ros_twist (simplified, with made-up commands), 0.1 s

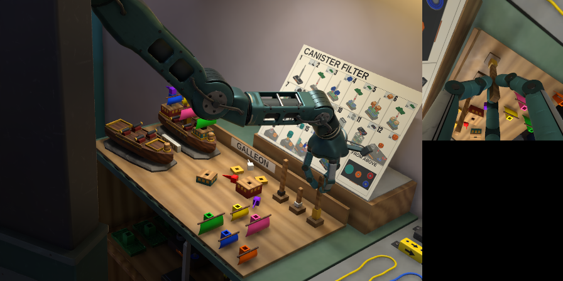R 462 -406 933, 0 0 -100, -89 45 0, 8, tips 0 -10 152, 12 7 152, -11 6 153. Base. Camera -795 -590 1705, 82 32 -48, 39 -92 6

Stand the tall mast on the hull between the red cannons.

twist: {linear: {x: 0.000, y: 0.000, z: 0.029}, angular: {x: 0.00, y: 0.00, z: 0.00}}
gripper: {position: 0.000}
thumb: {thumb_x: 0.000, thumb_y: 0.010, thumb_z: -0.004}
index: {index_x: -0.016, index_y: -0.006, index_z: -0.009}
middle: {middle_x: 0.011, middle_y: -0.006, middle_z: -0.008}
cmd_vel: {linear: {x: 0.000, y: 0.000}, angular: {z: 0.00}}
